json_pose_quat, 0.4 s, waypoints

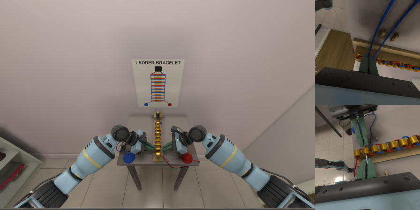R 430 -42 56, 0 71 -71, 100 -1 0, 3. L 430 29 57, 0 -71 -71, 100 0 0, 3. Base. Head 0 40. Camera 137 0 621, 77 0 -64, 0 -100 0
{"right": {"position": [0.430, -0.042, 0.056], "rotation": [0.272, -0.655, -0.650, -0.271], "gripper": 0.003}, "left": {"position": [0.430, 0.029, 0.057], "rotation": [0.270, 0.655, 0.652, -0.271], "gripper": 0.003}, "base": [0.000, 0.000, 0.000], "head": [0.000, 0.699]}

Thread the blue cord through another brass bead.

{"right": {"position": [0.429, -0.043, 0.056], "rotation": [0.276, -0.655, -0.648, -0.272], "gripper": 0.000}, "left": {"position": [0.431, 0.029, 0.057], "rotation": [0.270, 0.654, 0.653, -0.270], "gripper": 0.025}, "head": [-0.003, 0.700]}
